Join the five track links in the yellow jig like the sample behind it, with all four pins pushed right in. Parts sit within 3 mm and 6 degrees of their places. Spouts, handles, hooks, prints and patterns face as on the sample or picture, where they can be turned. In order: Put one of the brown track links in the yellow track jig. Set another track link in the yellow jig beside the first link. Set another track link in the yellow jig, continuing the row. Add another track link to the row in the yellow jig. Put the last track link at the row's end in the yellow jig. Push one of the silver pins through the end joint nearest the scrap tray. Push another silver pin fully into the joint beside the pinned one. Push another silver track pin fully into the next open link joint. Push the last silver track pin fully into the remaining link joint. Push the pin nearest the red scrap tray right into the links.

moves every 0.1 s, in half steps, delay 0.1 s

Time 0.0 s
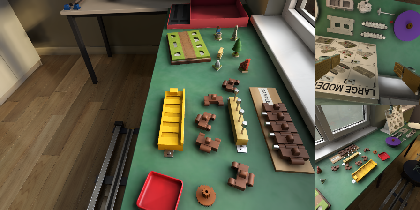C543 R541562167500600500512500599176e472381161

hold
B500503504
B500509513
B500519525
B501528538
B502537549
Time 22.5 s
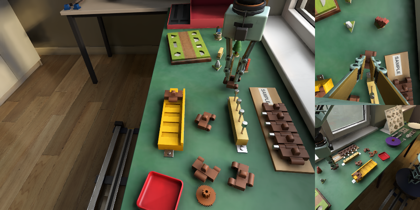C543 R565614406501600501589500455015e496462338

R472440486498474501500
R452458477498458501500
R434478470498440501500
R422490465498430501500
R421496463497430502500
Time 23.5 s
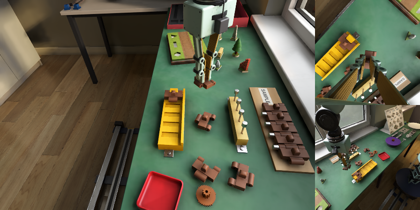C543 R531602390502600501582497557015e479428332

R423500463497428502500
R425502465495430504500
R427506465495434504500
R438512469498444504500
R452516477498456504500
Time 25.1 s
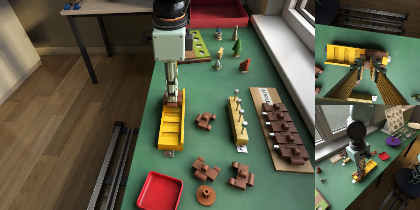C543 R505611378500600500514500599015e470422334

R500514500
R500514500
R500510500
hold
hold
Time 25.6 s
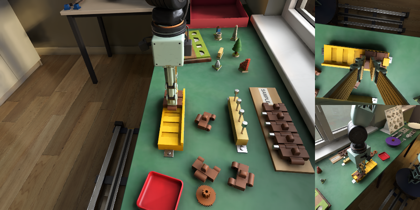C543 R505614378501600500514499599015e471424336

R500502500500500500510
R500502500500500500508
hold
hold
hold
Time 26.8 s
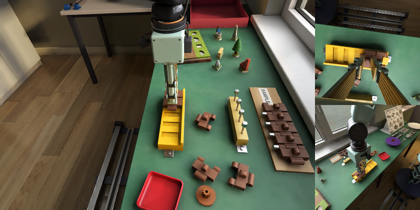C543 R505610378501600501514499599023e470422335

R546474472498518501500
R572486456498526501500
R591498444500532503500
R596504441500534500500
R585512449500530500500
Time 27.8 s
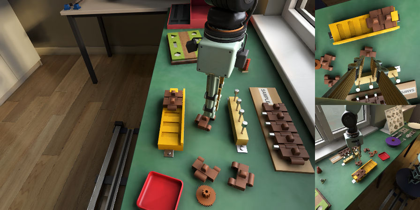C543 R535612359500600500549500587023e489425319

hold
hold
hold
R491510505
R482524509498498501500
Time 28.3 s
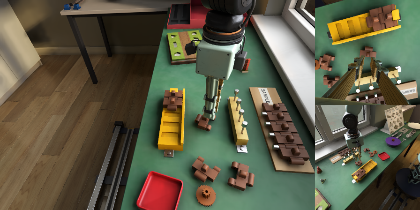C543 R534613359501600500549499587023e489426320

R483532511
R489532509500500500500
R494522502
R497512500
hold
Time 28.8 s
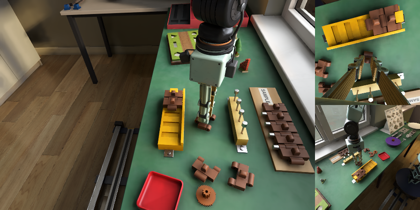C543 R531620361500600499548500588024e490431324

hold
R500500500
hold
R500500500500500500477
hold
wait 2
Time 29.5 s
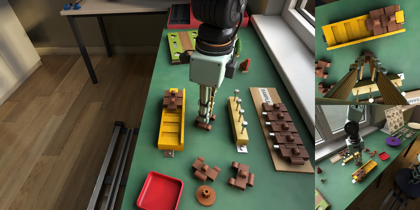C543 R531620361500600500548500588014e490431324

hold
hold
R500498500
R500486500
R500470500
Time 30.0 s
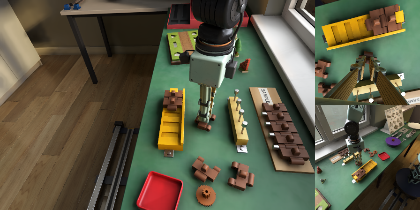C543 R531620361500600500548500588013e490431324

R500450500
R498438501500496503500
R490438503500478503500
R480452503498460501500
R471468505500444500500
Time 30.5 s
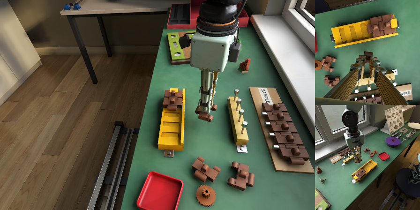C543 R530607361500600500542500591013e485421320

R465480507500434500500
R466488509498430501500
R465494507498430501500
R465498507498430501500
R465498507500430503500
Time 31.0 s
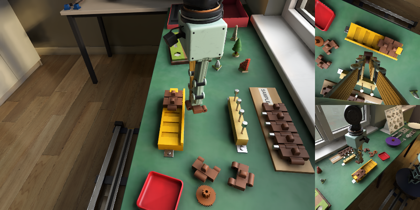C543 R521602363501600500482500598013e478415321

R465498507500430503500
R465500507501430502500
R465502507500430500500
R465504507500430500500
R465506507500432503500
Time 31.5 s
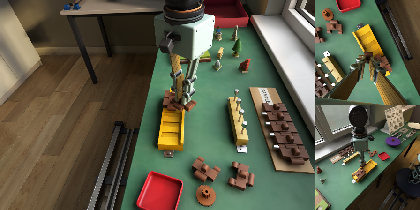C543 R511602365501600500424500565013e473413324

R468508507500434503500
R474514505498446501500
R480516503500462500500
R491520502501480502500
R497522500501494502500
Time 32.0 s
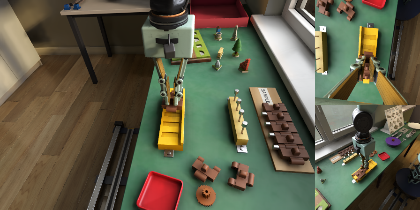C543 R503605367500600499401500516013e470414328

R501518502
R500510500
hold
hold
hold
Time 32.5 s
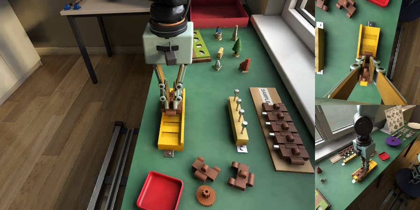C543 R503609367500600500401500513013e471417329

R500506500500498497500
R500514500
R500518500
R501516502
R501514502
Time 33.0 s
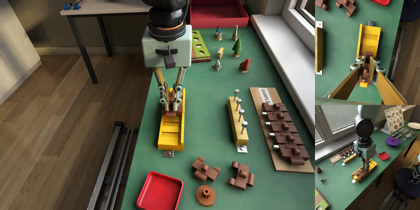C543 R503611367501600500401501512013e472419330

R500512500
R500510500502500499500
R500506500
R502504499
hold
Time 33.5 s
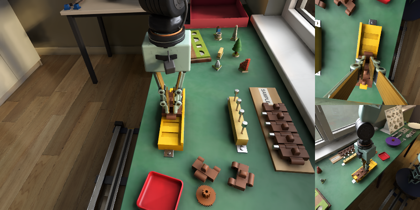C543 R503614367502600501401501512013e472421331

hold
R500502500500500500514
hold
hold
R500500500
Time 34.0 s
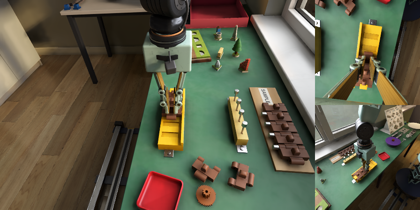C543 R503614367501600501401501512021e473421331

hold
hold
hold
R500488500
R500474500
R504464495500496500500
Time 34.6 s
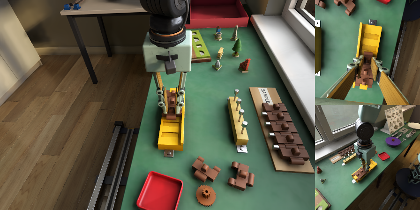C543 R503614367501600501401501512027e472420331

R511464484500490500500
R526472465498476501500
R540484444498464501500
R556494426498452501500
R565498414500444500500
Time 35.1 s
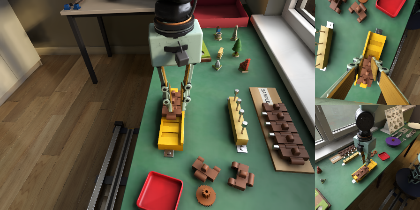C543 R509606360501600501400501495027e474414323

R570500410499440498500
R569500406497438500500
R569500406497438500500
R569500406496438498500
R565502411498440497500
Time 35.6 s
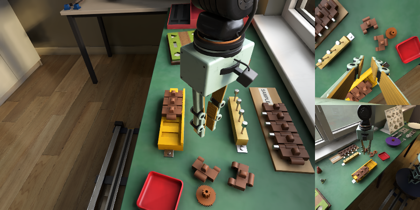C543 R527605335500600502418501442027e489413305

R560506418498446497500
R550514431496456498500
R538520448496466498500
R524524469498478497500
R513526487498490497500
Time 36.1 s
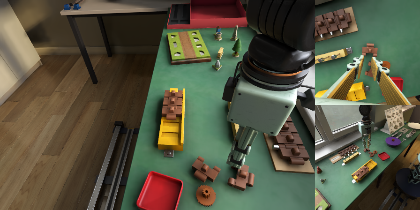C543 R542608314500600501453501412027e500415291

R502522499
R498512501
R500504500
hold
hold
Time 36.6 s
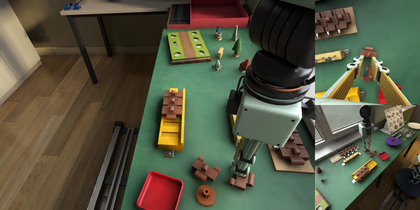C543 R543612312501600500457500410027e503419291

hold
R509510495
R515524491
R515534491
R508532494
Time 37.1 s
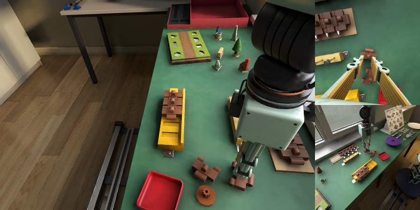C543 R545615312501600500457500410027e505421291

R505522496500500500500
R503512498
hold
hold
hold
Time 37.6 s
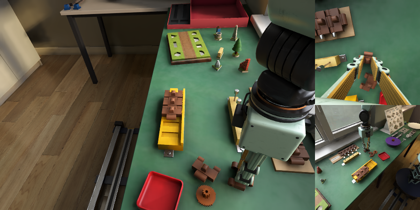C543 R547620310500600500457500410027e508426291

R500500500500500500473
hold
hold
hold
hold
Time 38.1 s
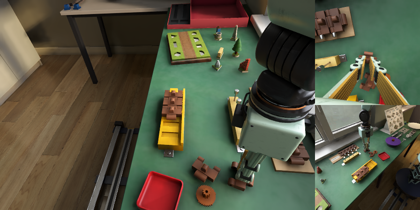C543 R546620310500600500457500410014e508426291

hold
hold
hold
R500492500
R500478500
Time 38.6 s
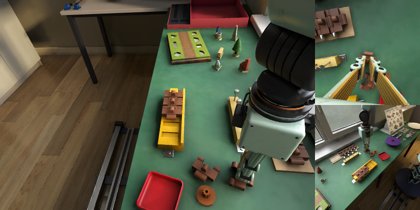C543 R546620310500600500457500410013e508426291

R498456501
R497434502500502500500
R489426511498510501500
R472438526500522503500
R454462548498536501500
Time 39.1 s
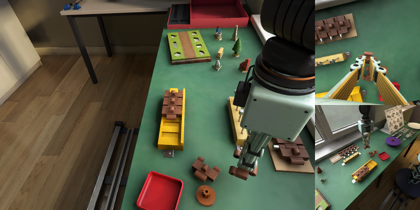C543 R545605312501600500452501412013e501415289

R435480566498550501500
R423494577500560500500
R420498580501562502500
R422500579502562503500
R422500579502564503500
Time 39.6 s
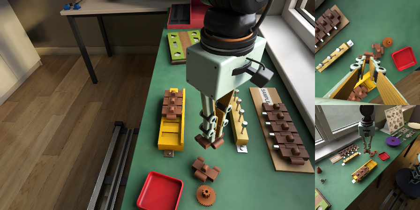C543 R526601332502600499415501447013e487409302

R422502579502564503500
R424502575502560503500
R432506568502554503500
R445512556502544503500
R459520542504534502500
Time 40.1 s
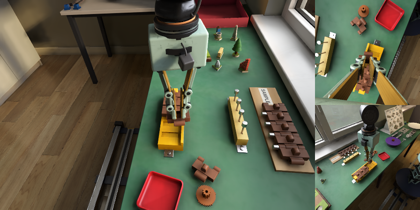C543 R506602352501600499400501500013e474409318

R478526524504520502500
R492528509
R500522500501502502500
R502514499
hold
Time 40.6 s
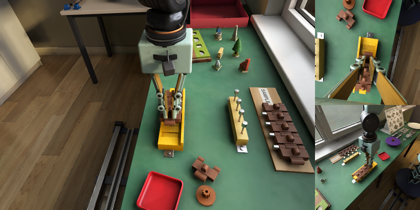C543 R502608356500600500401500513013e472414324

hold
hold
R500506500
R500514500502500499500
R500518500
R502516499
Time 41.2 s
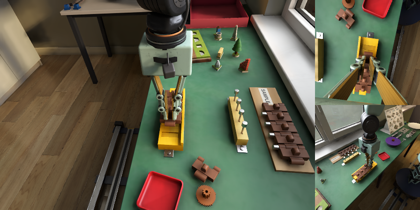C543 R502610356500600500401500513013e473415325

R500516500
R500514500
R500510500
hold
R500502500
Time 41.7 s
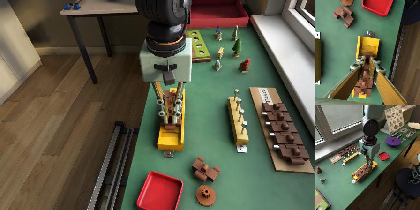C543 R502614356500600500401500513013e475418327

hold
hold
R500502500500498500514
hold
hold
hold
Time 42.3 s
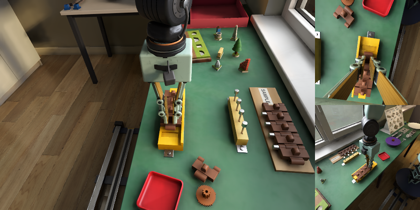C543 R502614356500600500401500512021e475418327

hold
hold
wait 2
R500486500
R502472499
R504462492500494500500
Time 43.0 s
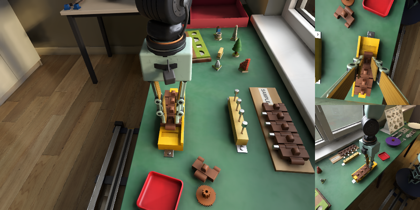C543 R502612356501600501401501512027e475418326

R508466481500486500500
R520476457500468500500
R531486435498450501500
R538496422498442501500
R539498419498438501500
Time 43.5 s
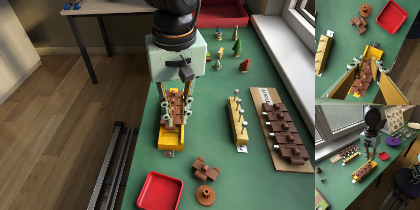C543 R507606345500600501402501483027e476411318

R537500418499436498500
R540504418499436498500
R536510426497442500500
R531518435497452500500
R520524457496466498500
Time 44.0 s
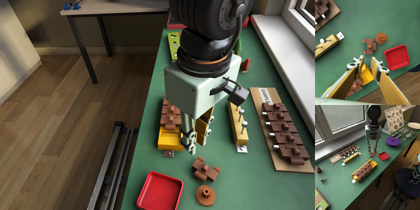C543 R517607324500600501427501432027e487409303

R511528479496482498500
R504524495
R500516500
hold
hold
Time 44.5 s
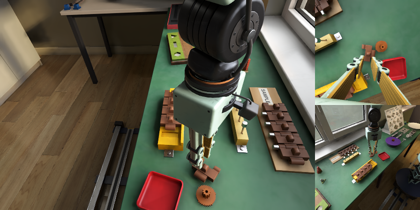C543 R519613319500600500435500424027e493414301

hold
R508512494
R516524488
R516532488
R508532491502498499500
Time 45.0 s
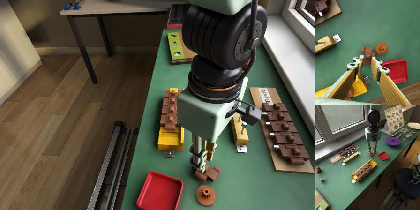C543 R521616318500600500435500424027e495417301

R506522495502498499500
R503510498
R500502500
R500502500
hold
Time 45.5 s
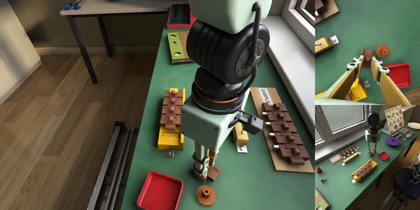C543 R522620317500600500436500423027e499421301

hold
R500500500500500500473
hold
hold
hold
hold
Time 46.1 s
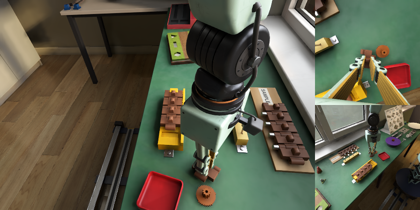C543 R522620316500600500436500423016e499421301

hold
R500498500
R500486500
R498468501
R497444500
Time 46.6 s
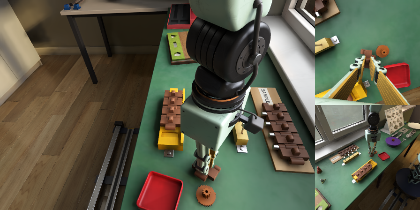C543 R522618317500600500436501423015e498420301

R495428504500498500500
R483430521498488501500
R469448542498476501500
R449472568498462501500
R434488584498452501500
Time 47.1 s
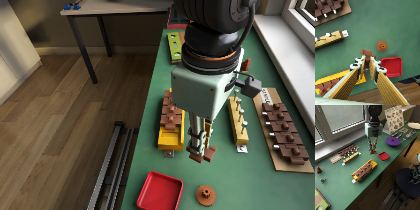C543 R517602323501600500446501416015e487407299

R432498588500452500500
R439504581501456502500
R449514562502464503500
R463522544504474505500
R482528522
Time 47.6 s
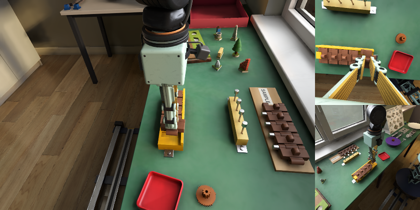C543 R501603344501600498484499401015e473407316

R495528506504496502500
R502520499
R500508497
R499502498
R500502500
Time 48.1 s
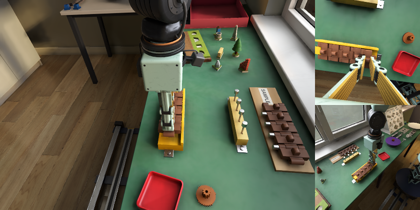C543 R500608345500600501488501401015e475411320

hold
hold
R502506499
R503514500500500503500
R503518500
R500516500
